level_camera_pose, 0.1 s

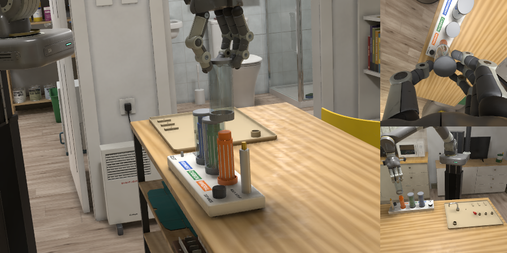R 48 213 1405, 1 100 1, 80 -1 60, 49, tips 0 -35 175, 30 25 177, 0 38 179, -30 26 176. Base. Camera 534, -2 25 97, 100 7 0
R512553601501600501580499560049t500500500i500500500m500500500r500500500 B500500500

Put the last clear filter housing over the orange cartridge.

R512554601501600501579499561035t500509498m500484497r500499500
